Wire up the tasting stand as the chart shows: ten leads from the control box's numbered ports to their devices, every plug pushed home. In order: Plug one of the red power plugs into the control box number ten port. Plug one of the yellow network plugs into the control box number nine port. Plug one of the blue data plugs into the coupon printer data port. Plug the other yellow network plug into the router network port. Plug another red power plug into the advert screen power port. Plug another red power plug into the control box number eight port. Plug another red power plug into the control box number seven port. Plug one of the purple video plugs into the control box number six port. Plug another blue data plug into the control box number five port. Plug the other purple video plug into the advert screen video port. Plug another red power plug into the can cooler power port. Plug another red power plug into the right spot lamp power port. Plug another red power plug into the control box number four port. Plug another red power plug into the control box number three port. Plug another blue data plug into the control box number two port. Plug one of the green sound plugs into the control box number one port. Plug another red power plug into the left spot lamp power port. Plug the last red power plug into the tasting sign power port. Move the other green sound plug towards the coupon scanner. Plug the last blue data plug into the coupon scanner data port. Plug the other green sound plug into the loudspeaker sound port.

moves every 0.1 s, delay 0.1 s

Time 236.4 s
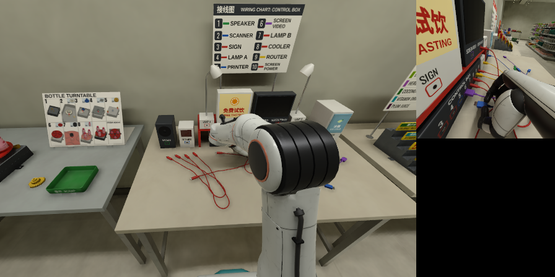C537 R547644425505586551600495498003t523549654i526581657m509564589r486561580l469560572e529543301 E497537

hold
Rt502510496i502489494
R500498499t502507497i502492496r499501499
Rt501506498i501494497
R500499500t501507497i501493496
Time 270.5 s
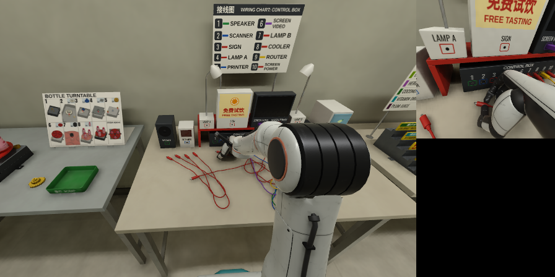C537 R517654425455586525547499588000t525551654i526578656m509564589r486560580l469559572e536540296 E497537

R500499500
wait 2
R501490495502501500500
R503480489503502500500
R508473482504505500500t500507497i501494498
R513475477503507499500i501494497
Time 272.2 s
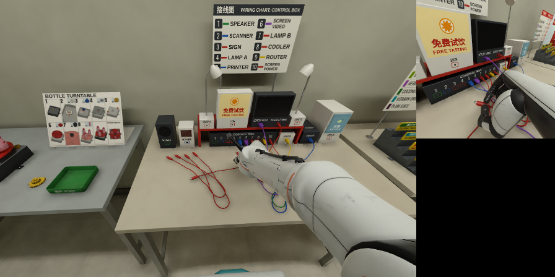C537 R541634396473582550580490559000t525552655i526578657m509564589r486561580l469559572e536535252 E497537

R540495481499518501500
R541496486498519501500
R542496489498519500500
R542497492498519500500
R541497495498520501500
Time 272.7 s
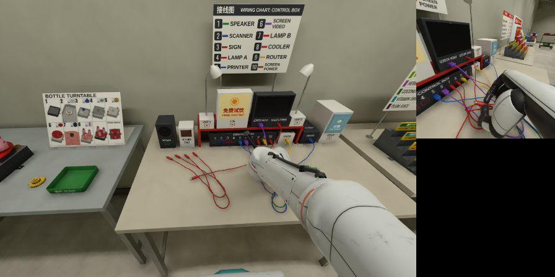C537 R561631387487582556594492533000t525552655i526578657m509564589r486561580l469559572e535536246 E497537

R541498496498520501500
R541497496498519501500
R540497496498519501500
R541497496498520501500
R540498496498519501500
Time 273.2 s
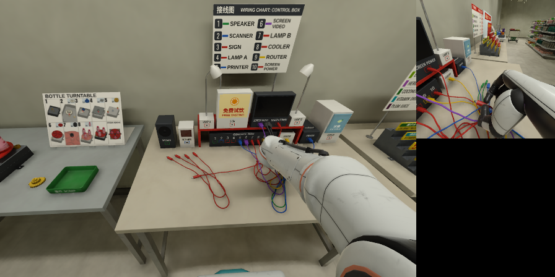C537 R586629383505584555600497495000t525552654i526578657m509564589r486561580l469559572e535535255 E497537

R538498497499518501500
R534497497499516501500
R530497497499513500500
R521498498499509500500
R510499499500504499500
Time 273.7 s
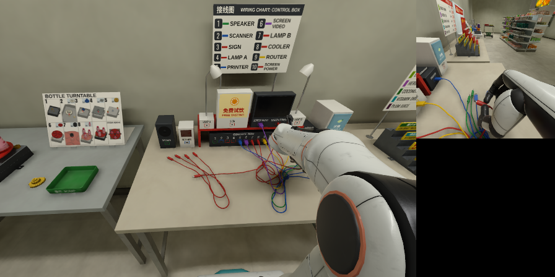C537 R606628381518585549594500466000t525552654i526578657m509564589r486561580l469559572e537534267 E497537

Rt500507497i501494497
Rt500506497
Rt500503498i501497498
Ri501497499m500499501r500500501l501500501
R500500500t500504498m500499502
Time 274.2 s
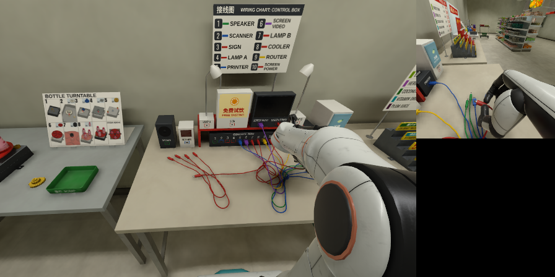C537 R608628381521585549593499462000t525552655i526578657m509564589r486561580l469559572e537534268 E497537

R500501501m500499503r500499502l501499502
hold
hold
R500499499
hold
R502500501
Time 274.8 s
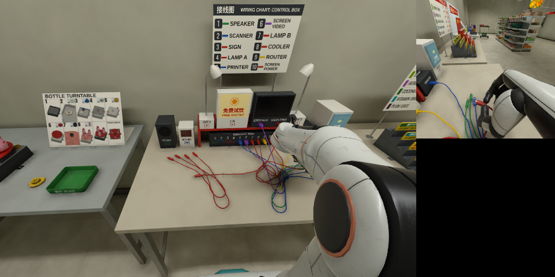C537 R608628381521585549593499462000t525551654i527578657m509563592r486560582l470558574e538535269 E497537

R509502506499501500500
R517505512498503500500
R524507517498505500500
R528508520497506500500
R532509523496507500500i500496498
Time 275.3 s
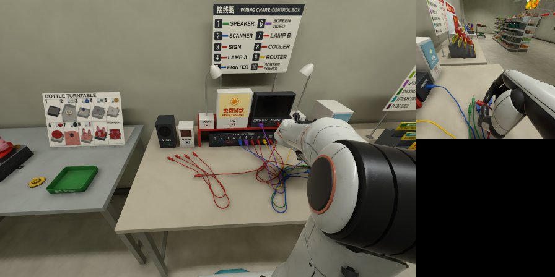C537 R617631387523586545590498457000t525551654i527578657m509563592r486560582l470558574e541536278 E497537

R534510524496507499500t500506498i500495498m500501499r499501499l500501499
R536510524497507499500t501506497i501494497m500501498r499501498
R537510523497508499500t501507497m500501498l500501498
R537511522498508499500t501508496i501493496m500500498r500501498
R538511521499508499500
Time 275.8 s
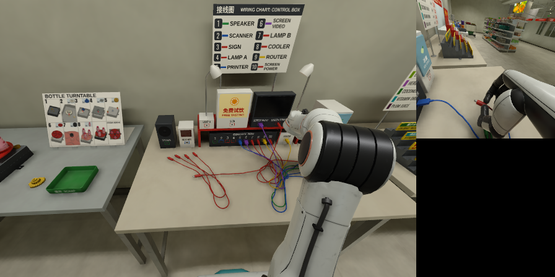C537 R636637400528590534583495445000t525551655i526578657m509564590r485561580l469559573e551544302 E497537

R540511519500507499500
R540511518500507499500
R539510516501507499500
R540508515501508499500
R539507512502507498500
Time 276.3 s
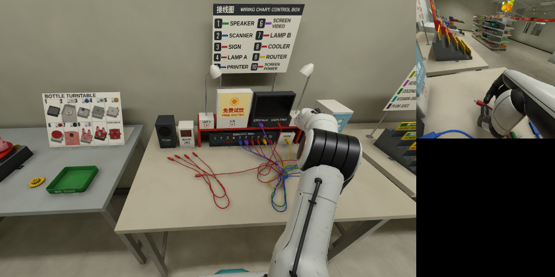C537 R658643410533590528574494434000t525551655i526578657m509564589r486561580l469559572e564560320 E497537

R538506511504507498500
R536503509505506498500
R533502508504506498500
R530501507504505497500
R527502505505504497500
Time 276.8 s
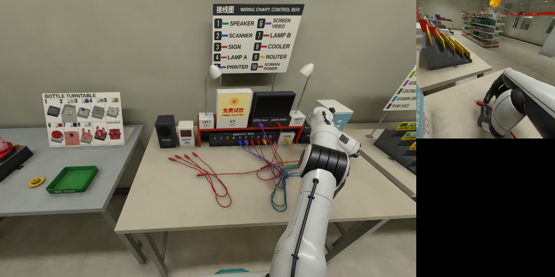C537 R678646416538588528565497424000t525551655i526578657m509564589r486561580l469559572e576580331 E497537

R522500504505503497500
R517499503504502498500
R509499501502501498500
hold
Rt501507497i501494497
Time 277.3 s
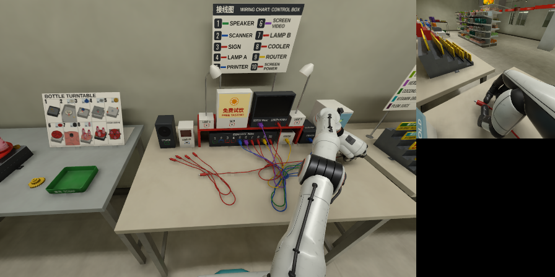C537 R688646417542585531561499421000t525551655i526578657m509564589r486561580l469559572e581593334 E497537

Rt501505498i501496498
Rt500504498i500497499m500500501r500500501l501500501
Rm500500502r500499501l501499502
R499497499r500499502
Rm500500502
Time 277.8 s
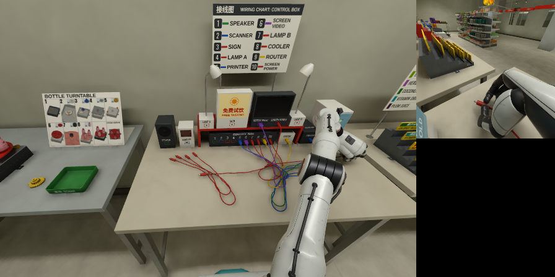C537 R687646417542585531561499421000t525551655i526578657m509564591r486560581l469559574e581593334 E497537

hold
hold
R499503501501495500500
R498507503501490500500t501503498m500499502r500499501l501500501
R498508504501488500500r500499502l501499502
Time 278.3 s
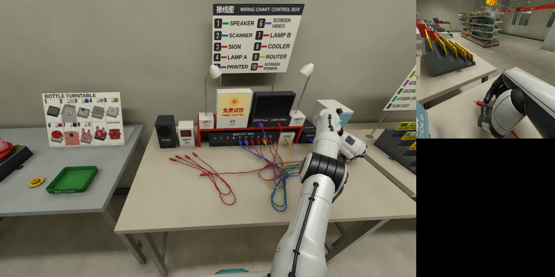C537 R687647418541585533564499423000t525551655i526578657m510563592r486560582l469558574e581590333 E497537

R498507504500488500500t501504498
R498504502500492500500
Rr500501499l500501500
Rm500501500l500501499
Rt500503499i500498499m500500501r499500500l501500500
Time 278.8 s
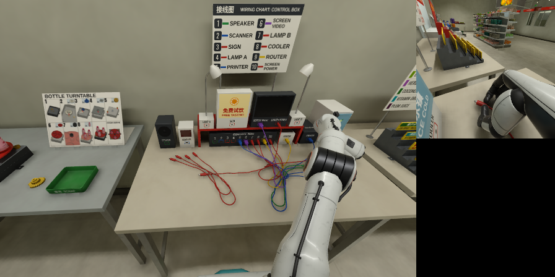C537 R686650420535585539575499434000t525551654i526578657m510562593r486560583l469558576e580582329 E497537

Rm499500502r500499501l501499501
R500500499r500499502l501499502
R500502498m500500502
R499503498
R499502499
R499501499
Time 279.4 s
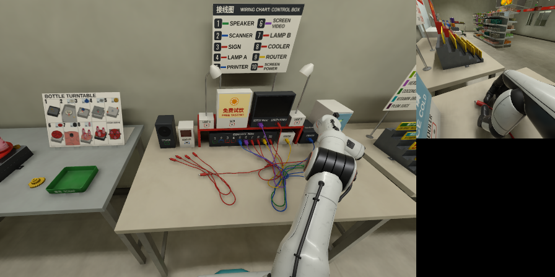C537 R687651420535585539575499434000t525551655i526578657m509562596r486559585l470557577e580582329 E497537

R500502499
R500502499501500499500
R500502499
R499502499500500500500
hold
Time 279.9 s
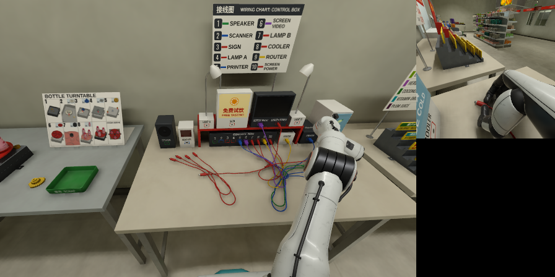C537 R687652420536584540575499434000t525551654i526578657m509562596r486559585l470557577e580582329 E497537

hold
Rt500504498i500497498m500500499r500500499l500500499
R499501499t500502499i500498499
R500499498t500500501i500500501m500500501r500500501l500500501
R500498498501500500500t500499500i500501500m500500501r500500501l500500501
Rt500498500i500502500
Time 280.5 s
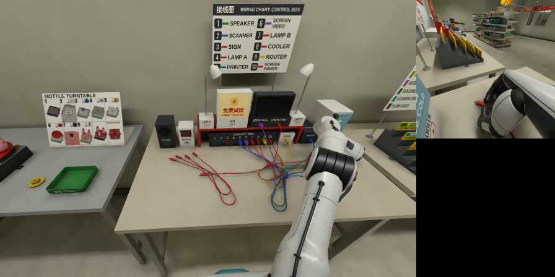C537 R687652420536585539575499434000t525551655i526579658m509562596r486559585l469557577e580582329 E497537

R500499500500502500500t500497500i500503500
R502499502499507500500t500497500i500503500
R501500503499507500500t500496500i499506500m500500503r500499503l501500502
R500501502500504500500t499498500i499505499m500499505r500498504
R500500500t499500500m500498505r500498505l500500502
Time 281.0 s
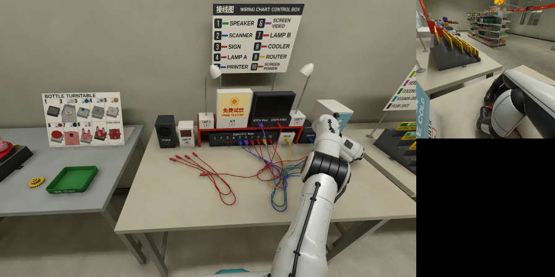C537 R688653420538585537570499429004t525547654i526583657m509562597r486559586l469557578e581588332 E497537

Rm499499504r500500503l500500502
R499499499m499500503r500500503l500500502
Rm500501503r500500503l500500502
Rt499501500l500500502
Rm500501502
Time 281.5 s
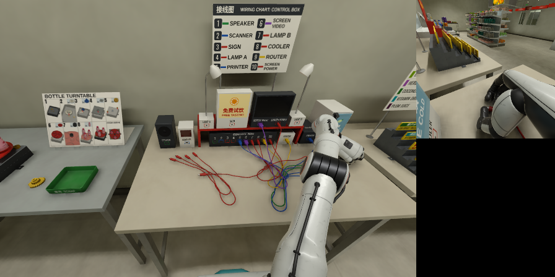C537 R688653421538585537569499428006t525547654i525586656m509561604r486557592l469557582e581589332 E497537

Rl501499502
hold
hold
Ri500499500
hold
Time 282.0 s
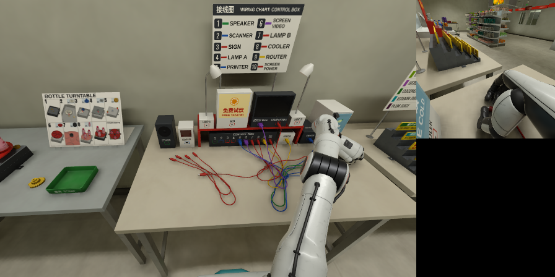C537 R688653421538585537569500428005t524548654i525587656m509561605r486557594l470556584e581589332 E497537

hold
R499493499t500498501i500501500
R498487499t499495501i499504500
R496483496t500496500
R493486493
